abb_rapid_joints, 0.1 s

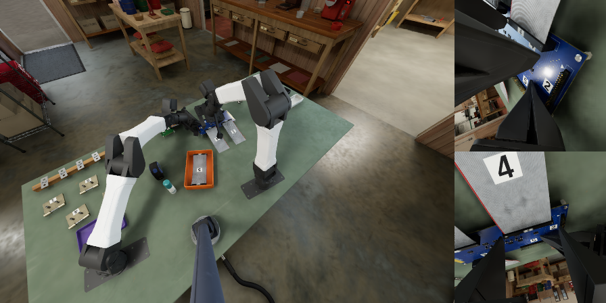R joints 9 11 113 25 87 9, 445 -225 42, 49 13 -86, -4 99 12, 75. L joints 38 67 46 16 61 59, 504 -198 20, 24 -80 -55, 1 57 -82, 0. Camera -97 -34 634, 50 -27 -83, -48 -88 0
T_ROB_R: MoveAbsJ [8.8,11.2,113.5,25.1,87.1,9.3], vmax, fine, tool0;
T_ROB_R: g_MoveTo 75.0;
T_ROB_L: MoveAbsJ [38.3,67.0,46.2,16.0,61.2,59.1], vmax, fine, tool0;
T_ROB_L: g_MoveTo 0.0;

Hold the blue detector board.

T_ROB_R: MoveAbsJ [8.8,11.9,114.8,23.0,87.1,9.3], vmax, fine, tool0;
T_ROB_L: MoveAbsJ [38.3,67.0,46.4,15.6,61.0,59.2], vmax, fine, tool0;
